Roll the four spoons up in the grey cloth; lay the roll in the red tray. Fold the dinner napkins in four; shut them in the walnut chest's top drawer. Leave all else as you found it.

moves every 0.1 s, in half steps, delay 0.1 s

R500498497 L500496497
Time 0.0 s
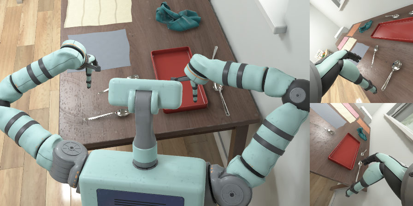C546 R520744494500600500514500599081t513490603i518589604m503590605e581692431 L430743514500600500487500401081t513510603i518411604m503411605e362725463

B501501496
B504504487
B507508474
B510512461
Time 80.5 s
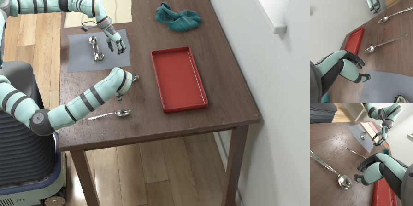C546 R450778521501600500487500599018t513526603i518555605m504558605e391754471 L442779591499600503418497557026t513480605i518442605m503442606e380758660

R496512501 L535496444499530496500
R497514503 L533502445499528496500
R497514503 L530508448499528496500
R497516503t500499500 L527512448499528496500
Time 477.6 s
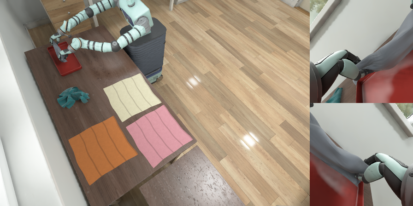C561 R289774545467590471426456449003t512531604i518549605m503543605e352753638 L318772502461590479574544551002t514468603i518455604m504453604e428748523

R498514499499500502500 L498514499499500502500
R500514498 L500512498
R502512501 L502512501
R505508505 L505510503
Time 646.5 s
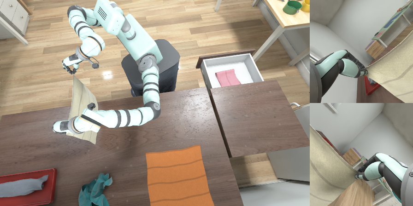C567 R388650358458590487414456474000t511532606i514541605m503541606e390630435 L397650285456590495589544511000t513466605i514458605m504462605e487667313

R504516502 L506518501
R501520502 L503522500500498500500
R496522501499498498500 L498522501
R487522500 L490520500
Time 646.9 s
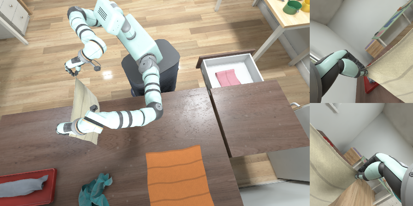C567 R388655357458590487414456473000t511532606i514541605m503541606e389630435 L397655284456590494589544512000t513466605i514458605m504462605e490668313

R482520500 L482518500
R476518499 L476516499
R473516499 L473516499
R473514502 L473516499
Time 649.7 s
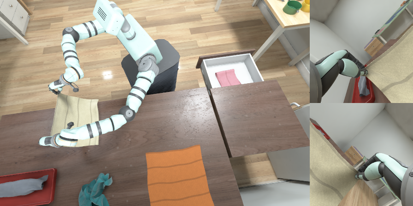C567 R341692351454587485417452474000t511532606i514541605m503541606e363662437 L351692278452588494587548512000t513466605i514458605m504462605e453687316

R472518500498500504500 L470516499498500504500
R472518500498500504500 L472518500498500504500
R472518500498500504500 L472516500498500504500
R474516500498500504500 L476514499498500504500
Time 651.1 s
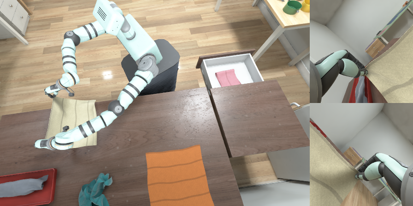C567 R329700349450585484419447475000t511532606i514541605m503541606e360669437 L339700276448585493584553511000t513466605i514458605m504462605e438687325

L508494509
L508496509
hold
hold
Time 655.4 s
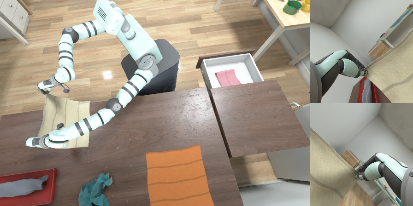C567 R328688349446582483421443475000t511532606i514541605m503541606e361663438 L338687276444582492582557511000t513466605i514458605m504462605e437681325

R500532503502500499500 L501534507500500497500
R500532503 L502532506
R498530504500500497500 L502530506
R498528504 L502526506
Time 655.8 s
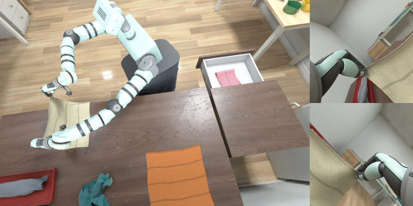C567 R327696349447583483421444475000t511532606i514541605m503541606e360667438 L337695276445583492583555511000t513466605i514458605m504462605e436684326

R498520504 L501518507500500497500
R500510503e503504495 L504510507
L505502509
R501498504
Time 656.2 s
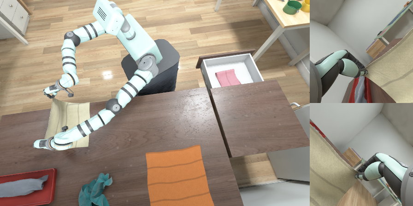C567 R327701349448584483420445475000t511532606i514541605m503541606e360670437 L336701276446584493583554511000t513466605i514458605m504462605e435686327

hold
hold
hold
hold
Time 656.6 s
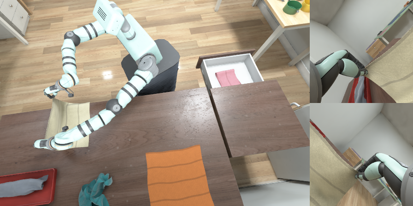C567 R327701349448584483420445475000t511532606i514541605m503541606e360670437 L336701276446584493583554511000t513466605i514458605m504462605e435686327

hold
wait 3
R504498505500500497500 L509496508
R509502505 L512500508
R514506507 L518506509500500497500
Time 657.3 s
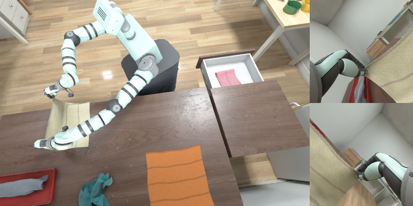C567 R327701349449584483420446475000t511532606i514541605m503541606e360670438 L337701276446584492583554511000t513466605i514458605m504462605e436687326

R518510509500500497500 L523510512e526516481
R523514509 L529514513500500497500e537522479
R526518510502500499500 L531518513
R528522508 L530520511
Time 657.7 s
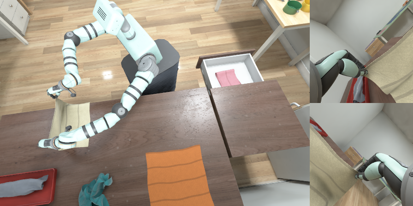C567 R331704350450585483419447474000t511532606i514541605m503541606e360670438 L341704277448585492584553511000t513466605i514458605m504462605e443691322

R528522508 L530522511
R529522510 L530522511
R529522510498500501500 L530520511
R528522508 L530518509500502503500
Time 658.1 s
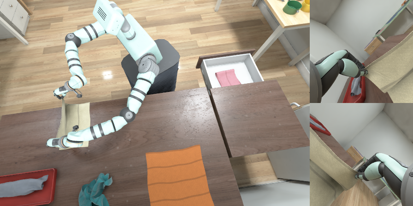C567 R337710351450585484419448474000t511532606i514541605m503541606e360673437 L347710278448585492584552512000t513466605i514458605m504462605e453697318

R529522507 L530520509
R530520509501500502500 L529522510
R529520510 L529520510501500502500
R526522510498502501500e508512491 L529520510500500503500
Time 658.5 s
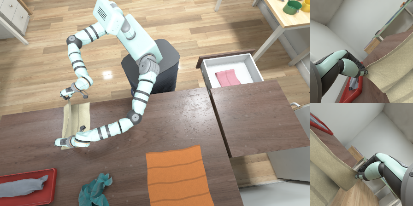C567 R343715352449585484420447474000t511532606i514541605m503541606e360677436 L354715280447585493584553511000t513466605i514458605m504462605e461702316

R528522508 L529522510
R528522508500500503500 L529520507
R528522508 L528520508500500503500
R528522508498500501500 L529522510
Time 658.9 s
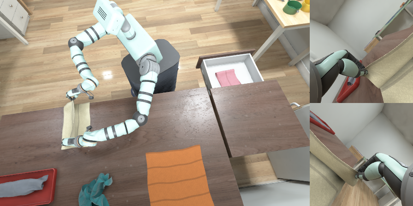C567 R349721354448584484420445475000t511532606i514541605m503541606e362679434 L360721281446584492583555511000t513466605i514458605m504462605e469705315

R528522508498500501500 L529522510500500503500
R530522509500500503500 L528522508
R530522509500500503500 L529520507500500503500
R528522508498500504500 L529520507500500503500
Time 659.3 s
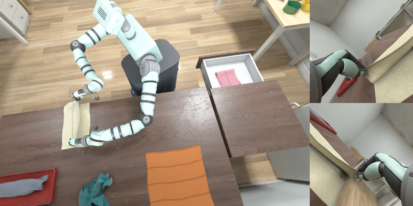C567 R355726355447583483421444475000t511532606i514541605m503541606e363684433 L366726282444583492582556511000t513466605i514458605m504462605e477709315

R526520507e513514487 L528520508500500503500
R524518506 L523518509
R521514506500500503500 L519516507500500503500
R515510506 L515508506
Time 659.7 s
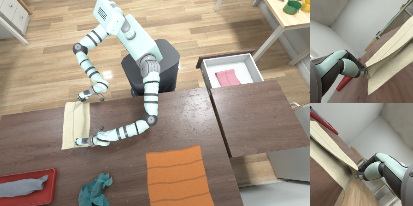C567 R360732356445582482422442475000t511532606i514541605m503541606e365687430 L372731283443581492581558511000t513466605i514458605m504462605e483712316

R509506505 L509504505
L505500503
hold
R501496504
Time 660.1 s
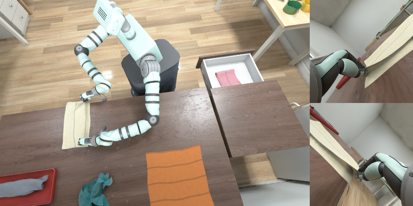C567 R363734356444581482423441475000t511532606i514541605m503541606e367689430 L374734283442581492580559511000t513466605i514458605m504462605e485714316

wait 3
L500496503
L497496503
hold
hold
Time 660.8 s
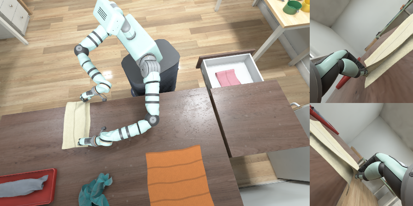C567 R363734356444581482423441475000t511532606i514541605m503541606e366689430 L373734283442581492580559511000t513466605i514458605m504462605e485714316

hold
R507496502 L507494502
R510496502 L511496501
R508496504 L510496502
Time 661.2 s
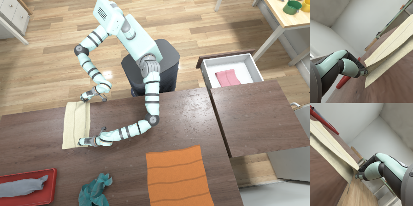C567 R363734356444581482423441475000t511532606i514541605m503541606e367689430 L374734283442581492580559511000t513466605i514458605m504462605e485714316

hold
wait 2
Rt503517494i502491496m501496497 Lt501487495i502510496m500502498
Rt503505498i503501500m501505500 Lt500498498i503500499m499492500
Rt502491499i503515501m501512499 Lt499511500i503487501m499485501
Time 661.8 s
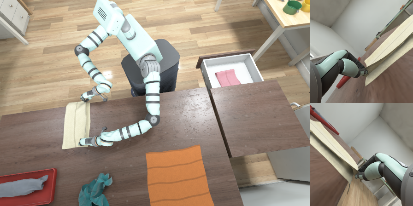C567 R364734356444581482423441475000t511532605i515541605m503541606e367689429 L375734283442581492580559511000t513466605i515458605m504462605e486714316

Rt501486499i502519500m501515500 Lt499516500i502480501m500482501
Rt501484499i501519499m500515499 Lt499517500i501481500m500486500
Rt500491500i500510500m500510500 Lt500509499i500490499m500490499
Ri500503500 Lt500503499
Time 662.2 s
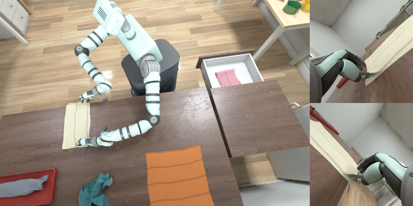C567 R364734356444581482423441475023t513521604i518558605m504556605e367689429 L375734283442581492580559511023t513479605i518442606m503445606e486714316

Lm500497500
Li500501500
hold
Lt500500501
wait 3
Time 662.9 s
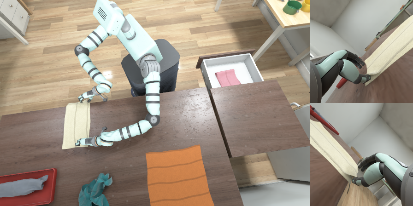C567 R364734356444581482423441475031t513518605i518561605m504561605e367689429 L375734283442581492580559511030t513482605i518440605m503439605e486714316

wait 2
R503496503
R505496503 L505494503
R511494507499500498500 L512492505500500497500e505490496
R518490509500498497500 L516490507e509484495
R519490510502498496500 L519488507500500497500
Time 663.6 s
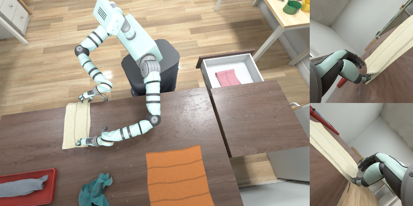C567 R365733356445581482423442475031t513518605i518561605m504561605e367690429 L376733283443582492581558511030t513482605i518440605m503439605e488712316

R522490511502498496500 L524490506499500496500
R520488512502496496500 L522488508501500494500
R516484516502496496500 L519484510502500493500
R509480524501496494500 L514478517501498492500
